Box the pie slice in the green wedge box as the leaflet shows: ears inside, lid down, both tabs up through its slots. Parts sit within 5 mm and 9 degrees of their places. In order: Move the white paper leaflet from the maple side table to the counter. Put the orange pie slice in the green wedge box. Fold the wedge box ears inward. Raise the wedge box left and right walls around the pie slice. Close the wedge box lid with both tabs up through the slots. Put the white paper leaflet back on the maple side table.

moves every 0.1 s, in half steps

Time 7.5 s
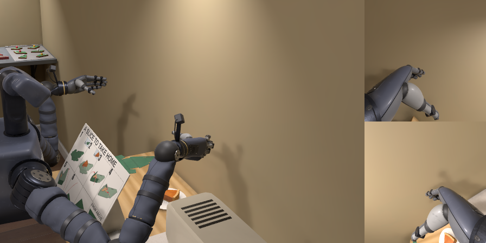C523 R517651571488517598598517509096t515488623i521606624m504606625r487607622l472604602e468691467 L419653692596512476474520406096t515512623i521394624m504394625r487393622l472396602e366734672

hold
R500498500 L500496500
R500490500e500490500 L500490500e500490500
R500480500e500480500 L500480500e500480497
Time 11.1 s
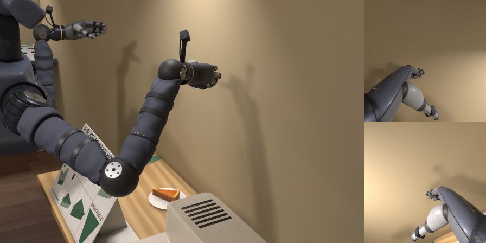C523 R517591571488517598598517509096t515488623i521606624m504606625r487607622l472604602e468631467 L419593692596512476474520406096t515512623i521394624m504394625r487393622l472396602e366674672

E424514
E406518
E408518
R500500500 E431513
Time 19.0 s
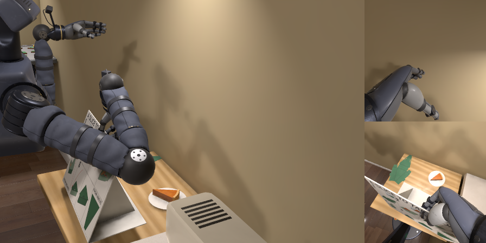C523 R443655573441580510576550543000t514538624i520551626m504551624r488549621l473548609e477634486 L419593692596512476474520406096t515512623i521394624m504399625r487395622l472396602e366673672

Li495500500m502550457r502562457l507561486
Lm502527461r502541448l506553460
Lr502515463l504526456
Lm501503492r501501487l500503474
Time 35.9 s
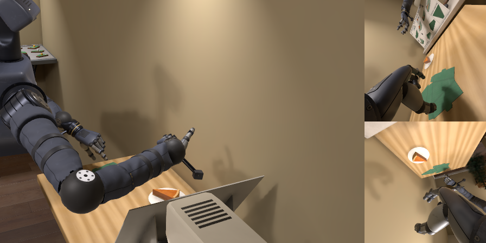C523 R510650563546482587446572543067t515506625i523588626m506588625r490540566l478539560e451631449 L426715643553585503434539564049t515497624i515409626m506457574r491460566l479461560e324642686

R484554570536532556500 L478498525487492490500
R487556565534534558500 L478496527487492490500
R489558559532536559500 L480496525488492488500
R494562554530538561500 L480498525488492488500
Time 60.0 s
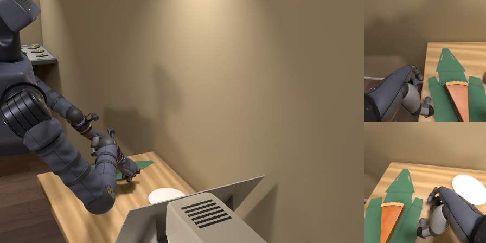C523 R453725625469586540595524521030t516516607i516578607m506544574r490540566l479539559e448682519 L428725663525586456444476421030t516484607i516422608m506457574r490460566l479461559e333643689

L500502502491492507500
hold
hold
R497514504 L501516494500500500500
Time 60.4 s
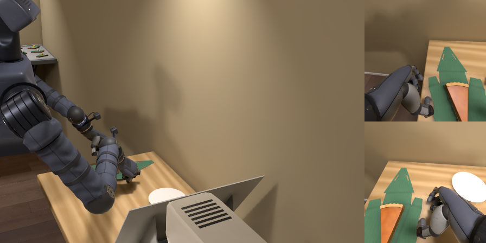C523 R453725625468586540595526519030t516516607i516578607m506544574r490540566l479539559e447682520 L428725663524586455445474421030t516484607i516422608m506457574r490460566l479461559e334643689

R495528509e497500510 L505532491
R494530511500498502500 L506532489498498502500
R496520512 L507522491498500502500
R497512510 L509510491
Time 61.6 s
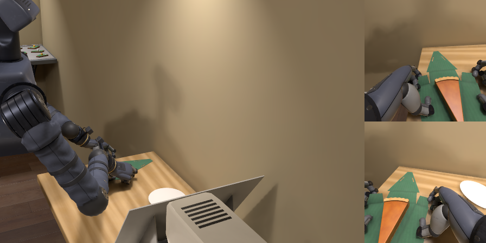C523 R451732631488587548595496530030t517517607i516579607m506544574r490540566l479539559e443685520 L433732659540587471436504423029t517483607i516422608m507457573r490460566l479461559e331656682

R489502506512490473500 L502504488519512479500
R487500506509490479500i500498501 L500504488516510484500
R483502506504490486500t498498500 L498504488512508490500t498503500m499499501
R481504503501492492500e500500498 L496506485505506495500m499499502
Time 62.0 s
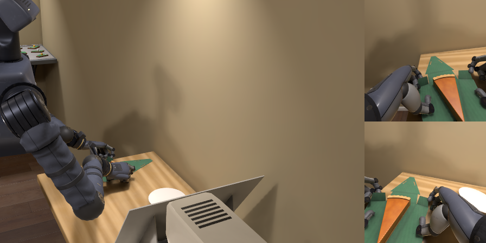C523 R450731631498585552592482533028t518519607i516579607m506544574r490540566l479539559e440687517 L432731658547585477433518428027t517481607i516422608m506457573r490460566l479461559e327659678

R479506503500492498500t496496500 L494506483500506498500t497505500
R477506503500492502500t496495500 L491508480500506500500t497505500i500501499
R475508502497490504500i501495501 L490510482500508502500t497505500
R473510502497490506500t498495500 L490512482495508505500t497505500
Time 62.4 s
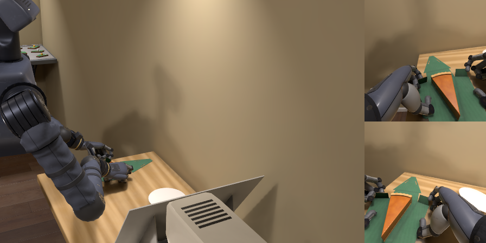C523 R447730629496585553591482537031t515516607i516580608m506544574r490540566l479539559e441686516 L430731655546585475430517430030t517483607i516421607m506456574r490460566l479461559e325658678

R473514504495490509500t498496500i501492501 L490514482493508507500t497506500
R484510500492492511500t499498500i500498500 L492510487493506509500t498503500m500500501
R484512500492494515500t500499499i500498499 L492510487490506511500i500502500
R488512500494496515500i500499499m500500502 L494510487490504513500t499502499
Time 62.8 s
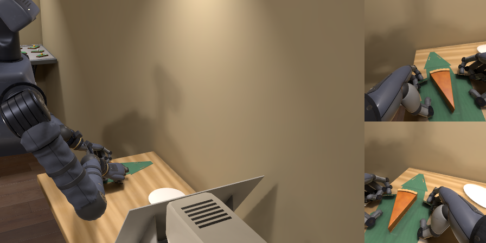C523 R444731629487586549591490541030t514515607i516577608m506544574r490540566l479539559e442686516 L428732652541586469428510432031t515485607i516421607m506456575r490460566l479461559e326656680

R490510499494498511500m500500501 L495510491493502509500t499502499
R498502500498498500500t501497500 L500502500500502500500i500502500m500500499
R510494503503500492500i500501500 L505494509507502493500
R521490505t502498500 L512488518505500497500t500502499
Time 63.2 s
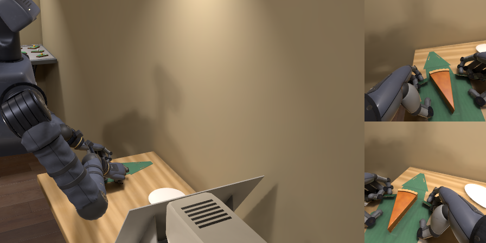C523 R444731630486586549590491542031t515514607i516577607m506543575r490540566l479539559e443685516 L429731653539586468426509433031t514486607i516424607m506456575r490460566l479461559e327655681

R528488504500500502500t501500499 L515488522497500504500t501499499i500499500
R530492504495498509500t501501499i500501500e531480507 L517492525493502507500
R528498504494498511500e533478507 L515498522493502509500t501499500
R518498503497498508500t500501500e520486503 L508498515495502505500i500499500
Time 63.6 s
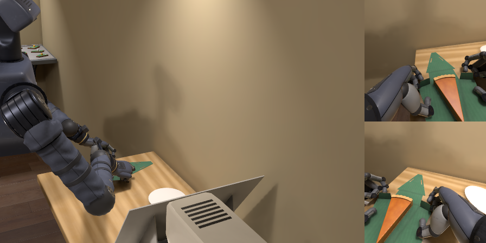C523 R449730630481587546590497543030t516516607i516578607m506543575r490540566l479539559e448682517 L431730657535587464426503433030t515484607i516423607m506456574r490460566l479461559e330651684

hold
hold
R498500498
hold
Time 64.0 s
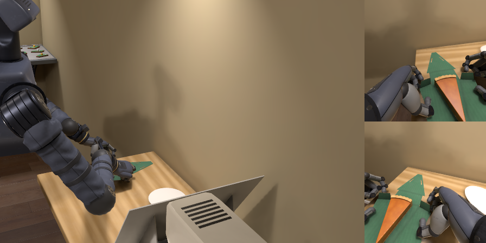C523 R450730630480587546590498543029t516516607i516578607m506543575r490540566l479539559e448682517 L431730658534587464425502434030t516484607i516422607m506456574r490460566l479461559e331650685

hold
R492502499502506502500t500504499i500495500 L502502498498506502500t501496499i501505500
R486504498501510504500 L503504496496510501500
R488502498502508502500t501506499i501495500 L502502500496506499500t500496499
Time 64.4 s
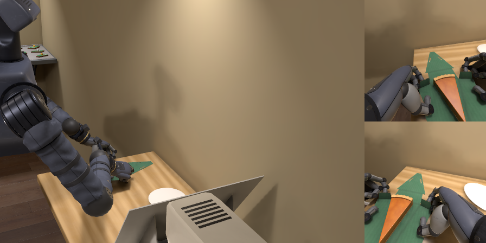C523 R448730630480586547592500540025t516519606i516574607m506543575r490540566l479539559e446683517 L432730657532586461423500436026t516482606i517426607m506456574r490460566l479461559e332650686

R498500500500504500500t501504500i501495500 L502500502t500496500i500505501
R504500501500504500500i501495500 L502500502500498500500
Ri500495500 L504500503t501497500i500505500
R504502501500502500500t500501500i500496500 L504500503500498500500i501505500
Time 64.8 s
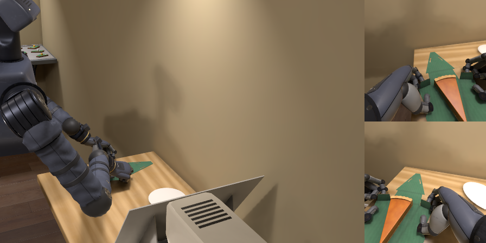C523 R449730630481586548593500537017t517523606i517568607m506543575r490540566l479539559e445684518 L432730658533586460423500436018t517477606i517432608m506456574r490460566l479461559e332650686

R504500501500502500500t500503500i500496500 L504500503500496500500i501505500
R504500501500504500500t500504500i500495500 L502500502t500497500i500505500
R504500499t501504500i501495500 L502498502500498500500t500496500i500505500
R504500499500502500500t501504500i501495500 L501500504500498500500t500496500i500505500
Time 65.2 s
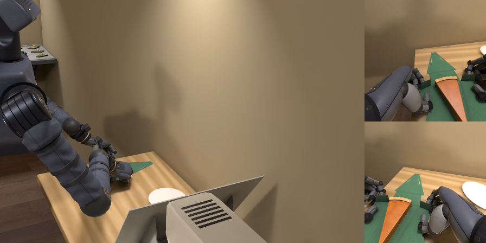C523 R449730630482586548594500535011t517527606i518563608m506543575r490540566l479539559e445684518 L433730658533586461424500435013t517475606i518437608m506456574r490460566l479461559e332650685

R504500501500502500500t501504500i501495500 L503500505500496500500t501496500i501505500
R504500501500504500500i500495500 L504500503t501496500i501506500
R504500501t500503500i500495500 L504500503500498500500t501496500i501506500
R504500501500502500500t499504500i500495500 L502500502500498500500t500496500i501506500
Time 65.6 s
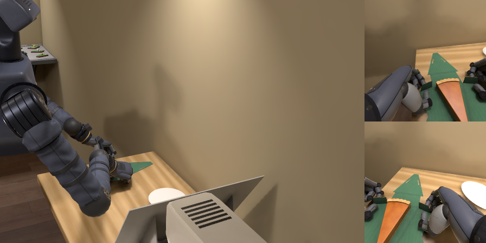C523 R450730630483586548594500533004t518531607i518557608m506543575r490540566l479539559e444684518 L433730659534586462426500433005t518470606i519443609m506456574r490460566l479461559e332651685

R504500501500502500500t500504500i501495500 L502500502t500496500i501506499
Rt500504500i501495500 L502500500500498500500t499496500i500504499
R500498502t500504500 Lt500496500
R499496504t500504500 L503496496t500496500
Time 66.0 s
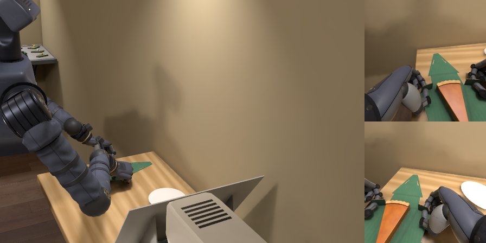C523 R451730631483586549595500533000t517536607i519552608m506543574r490540566l479539559e444684519 L434730660535586462427500432000t517464607i519448608m506456574r490460566l479461559e332651685

R499494508t500504500 L505492495t500496500
R499492510t500501498i500497498m500500499 L507492493t500500499
R499494510t501504496i501493495m500500497r500500498l500500498 L507494493t501497498i501504498m500500499r500500499l500500499
R499494510t501508494i502489493r500500497l501500497 L509496491t501493496i502508495m500500497r500500497l500500497
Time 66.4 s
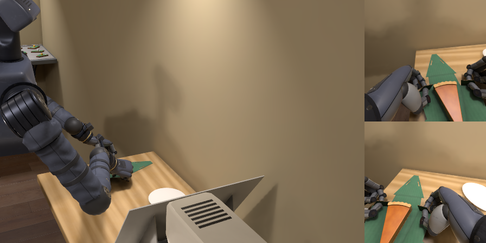C523 R451729633483586549595500533000t518537606i519550607m506543572r490540565l479539558e444684520 L435729658535586462427500432000t518463606i519449608m506456574r490460565l479461559e333651685

R496496512t501509495m500500497 L509496491t501490494i502510493
R496496512t501510495i502490494m500500497r500500497l501501497 L509496491m500500497r500500497l501500497
R496496512m500500497r500500497 L509496491t501490495i502510494m500500497r500500497l501499498
R496496514m500500497l500500498 L510496489m500500497l501499498
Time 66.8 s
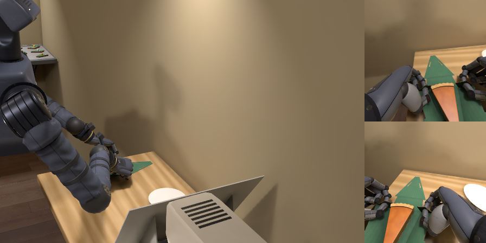C523 R450728635484586548595500532000t518537606i520550608m506544569r490540561l479540555e444684522 L437728657535586462427500432000t518462606i519449608m506456569r490460561l479460555e334652685

R494496513i502490493m500500497r500500497l500500498 L508496489m500500497r500500497l500500498
R494496511e502496512 L508496489i502511493m500500497l500500498
R495498509m500500497r500501497l500501498e504496511 L508498489m500500497r500499497l500500498
R495498507
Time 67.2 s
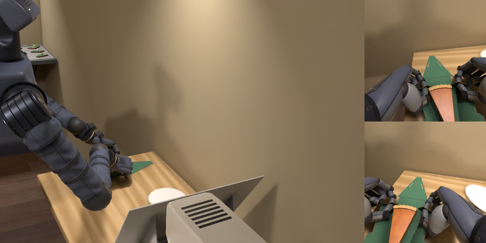C523 R450728637484586548595500532000t518537606i519550608m507544565r490541558l479540553e444683525 L438728656535586463427500432000t517462606i520449608m506456566r490460558l479460553e335654685

Lm500500497r500499498l500499498
Rm500501498r499501499l500501499 L503498494
hold
Lm500499499r500499499l500499499
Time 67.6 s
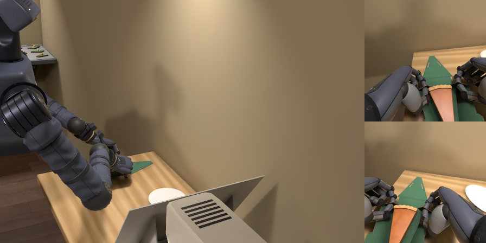C523 R450728637484586548595500532000t518537606i519550608m507545563r490542557l478542552e444683525 L439728656535586463427500432000t517462606i520449608m506456563r490458556l478459551e336654685

Rr500501499
Rt501507497i502492495 Lt501493496i501508494
R496500501t500503499i500497498 L498500498t500498499i500503498
R498502500t500499500i500501500r500499500 Lt500501500i500499500m500501501r500501501l500501501
R499502496t500498500i500502501 L496502499t500502500i500498500
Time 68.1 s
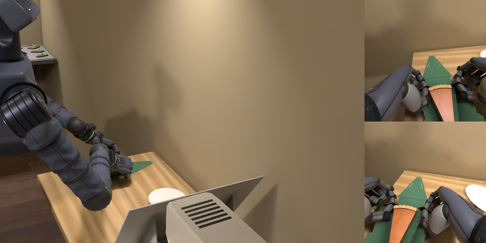C523 R450728637483586549595500533000t518537606i519551608m507545563r490542556l478542551e444683525 L438728656535586462427500432000t517463606i520448608m506456563r490459557l478459551e335654685

R499502494t500496500i500503501 L496502501t500504500i500497500
R501500494t500495501i499504500 L495500505t500505500i500496500e499490506
R501498494t499489501i498515499m500499505r500499502l501498502 L495498505t500511501i499486500m500501505r500500502l501501503
R501492492t498483502i497522499m500498507r500499506l501497503 L495492505t499517501i497479500m500500506r499499505
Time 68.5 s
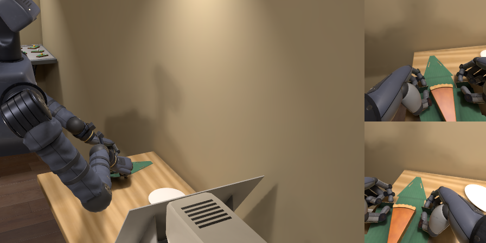C523 R450727635483586549595500533010t517528607i518562608m507544566r490540558l479540552e445683523 L437728657535586462427500432009t517471606i519438608m506457566r490459558l478460553e335652685

R501486492t498491503i499506500m500499507r500499505l500498505 L495486505502502500500t498517503i497479499m500501507r500500505l501502504
R500472488496492497500t500495499i500505500m500500506 L495470507506510503500t498510501m500500506l500501505
R494460485491484495500t499496499i499505500r500500502l500500503 L497460510511518506500t500501499i499498500r500500502
R484462486490472488500t498490507i498516507r500500502 L505466505518530505500t500499498i499501500r500500502
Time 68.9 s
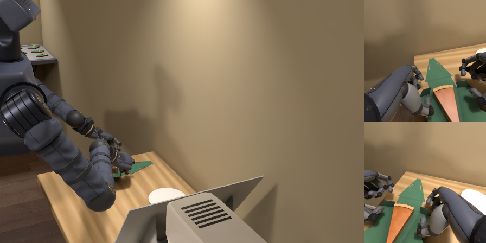C523 R449721633482588544592498540025t516518607i516573608m507543573r490540563l478539557e448682521 L436721658529589464420502439028t516483607i516423608m506457573r490459563l478461558e335646688

R473474488490462484500t499493508i499505501m500500501r500500502l501500502e540472488 L514480498520540503500t501497499i500503500m500499501r500501503l501500502
R467482489493454481500t500493506i499508505r500500502e542468490 L521486495522546501500t500496499l501500501
R465486491493452479500t500495505i499506506r500500502l500500502e540468492 L523488495524546500500i500503500
R463486493493450479500t500489509i499514513r500500502e535468497 L523490495527548498500t500496499i500505499m500500499l500499499
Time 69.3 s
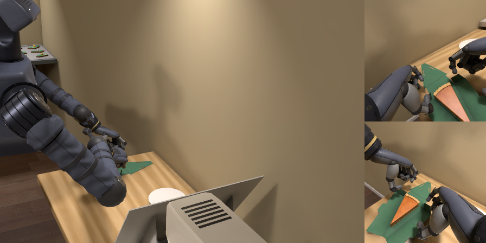C523 R443718630483592534575490565039t515509616i515583615m507543574r490540565l479539559e456675520 L440719658519594471407508465024t516480606i516425607m506456574r490460566l479461560e341641692

R463488493493450479500t501492508i500506508e536466501 L521490493525548498500t500499500i500503500m500500501l500499500
R462490495495452481500t501490505i501505505e538462505 L521492493524548499500t500499500i500503499m500501500
R464492495495452481500t502497502i501501502 L521494493524548500500t501493499i501507498m500500497r500499498l500500498
R466494497493450481500t502491500i500509501 L522496491522550499500t501500500i500501500m500499500r499500500l500501500
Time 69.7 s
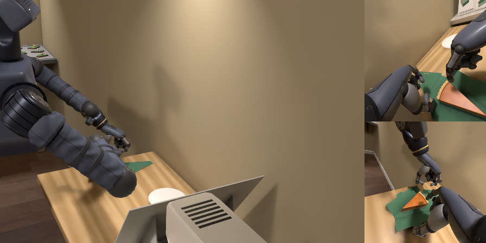C523 R434716628488597523541483590055t517498625i515593625m507543574r490540566l478539560e463668521 L445717657511598485401512507015t516475605i517432606m506457572r490460565l479461558e349638694

R466498499492450483500t499496500i500505501 L518500490520550499500t501496499i501504499m500500499r500500499l500500499
R467500503492450485500t498491498i500511498 L516502490520550499500t500501501i499498502m500500502r500500502l500500501
R469504506490450484500 L514506490518550499500i500502500r500500501
R469506508490450484500e528436555 L512510490516552498500t500501501i499499501
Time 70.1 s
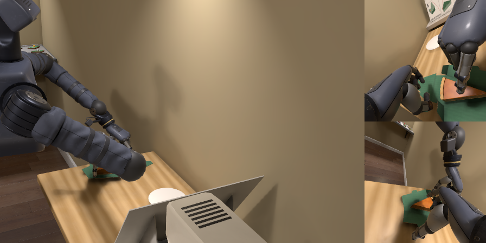C523 R427716629494599514503487599070t515489623i515604624m507543574r490540566l478539560e470658528 L448718655508600495410509544016t517475606i517433607m506456574r490460566l478461559e359633696

R468508510492450485500i500502500e523432562 L509514491514552498500
R471508508492450485500e515430567 L510516489514552500500t501499500i500499501
R469508508490448486500e508426570 L508516487512552500500
R469508508490448486500e497430574 L510516485512554498500t500497499i500503499m500500499r500500499
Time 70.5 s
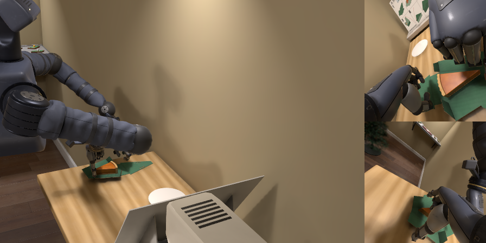C523 R421718630501600506465495593071t515488623i515606624m507543574r490540566l478539560e473643542 L450722653508600502433503575015t517474606i517432608m506456574r490460566l478461559e368632696

R471508508492454487500e488448567 L508516489512550498500t500499500i500501500m500500501r500499500
R481504503495472491500e490474539 L505508493506532499500m500500501r500500501
R494502499e496492514 Lm500500501r500500501
R500500498500498500500e500500500
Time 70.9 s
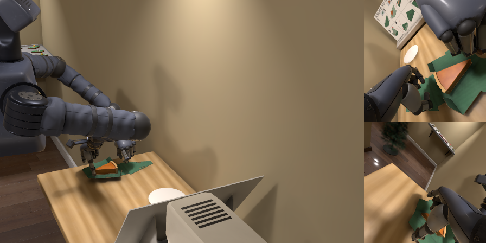C523 R418719631506600504449500586071t515488623i515605624m507543574r490540566l478539560e471636551 L451723652509599505449501586014t517473606i517433608m506457575r490460566l478461559e373635694

hold
hold
hold
hold
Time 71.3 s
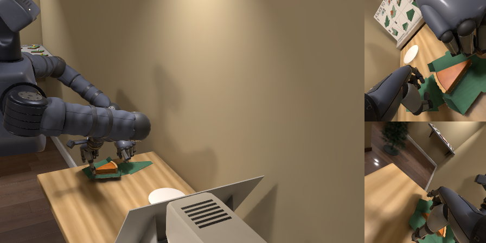C523 R418719631506600504449500586071t515488623i515605624m507543574r490540566l478539560e471636551 L451723652509599505449501586014t517473606i517433608m506457575r490460566l478461559e373635694

hold
hold
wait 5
L496508499497500508500t500496500i500504500
L490514499492500515500t500498499i500502499m500500499r500500499
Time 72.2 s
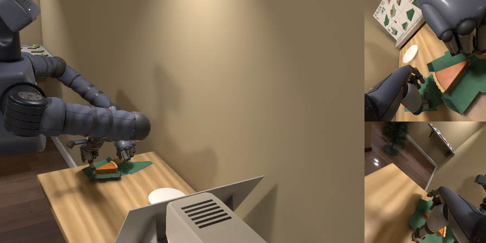C523 R418719631506600504449500586071t515488623i515605624m507543574r490540566l478539560e471636551 L450725652505600503449500586011t517472606i517434608m506457575r490460566l478461559e373636694

L490516497489502519500t500496499i501504499m500500497r500500497l501500498
L490516497489502519500t500497500i501505500m500499500r500500499l501500500
L490518497491502519500m500500501r500500501
L488518496491500517500t500498501i500504501
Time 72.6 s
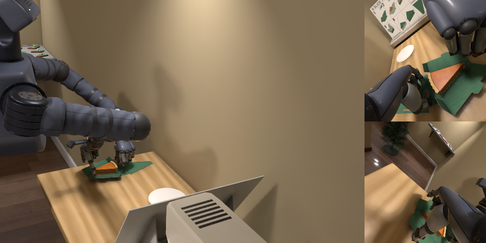C523 R418719631506600504449500586071t515488623i515605624m507543574r490540566l478539560e471636551 L448728651493600496450500587006t517468606i518439608m506456574r490460565l479461559e377639692

L490516497492500513500t500498500i500505500l500500501
L489514494494500511500t500497500i500505500
L489510494497500508500t500497500i501505500
L491504495t500497500i501505500
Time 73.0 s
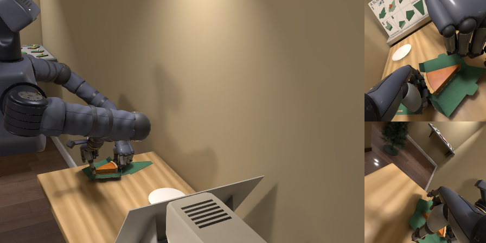C523 R418719631506600504449500586071t515488623i515605624m507543574r490540566l478539560e471636551 L445731650485598491450500586000t517465606i519445608m506457574r490460566l479461560e378641691

L495500493t500497500i501505500
L495500493t500497500e502494502
L497500493t500497500
L497500495t500496500
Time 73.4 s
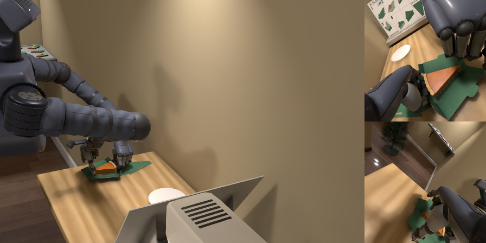C523 R418719631506600504449500586071t515488623i515605624m507543574r490540566l478539560e471636551 L444731648485598491450500587000t517462607i520448608m506457574r490460566l479461560e378641691

L497500495t500496500
L495500495t500498499i500501499
L497498495t500498498i500503498m500500499r500500499l500500499
L499500496m500500497r500500497l500500498
